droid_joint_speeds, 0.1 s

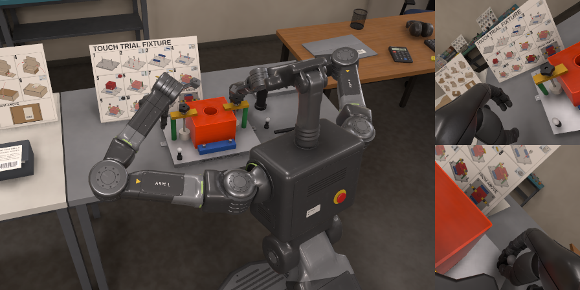R joints 114 40 -110 105 58 -62 77, 579 -153 44, 5 0 -100, 100 0 5, 1, tips 15 36 124, 24 50 125, 6 54 125, -10 43 56, -22 42 51. L joints 113 63 -72 122 80 -93 57, 456 248 212, 1 0 -100, -100 0 -1, 40, tips 14 -19 124, 24 -74 125, 7 -75 125, -10 -40 66, -21 -39 60. Torso joints 188. Base. Camera -542 700 1084, 61 -42 -67, -54 -84 4

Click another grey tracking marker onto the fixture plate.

[0.05, 0.01, 0.03, 0.01, 0.07, -0.04, -0.05, 1.00, 0.000, 0.000, 0.000, 0.000, 0.000, 0.000, 0.000, 0.000, 0.000, 0.000, 0.000, 0.000, 0.000, 0.000, 0.000, 0.00, 0.00, 0.00, 0.00, 0.00, 0.00, 0.00, 0.58, 0.000, 0.000, 0.000, 0.000, 0.000, 0.000, 0.000, 0.000, 0.000, 0.000, 0.000, 0.000, 0.000, 0.000, 0.000, 0.000, 0.000, 0.000, 0.00]
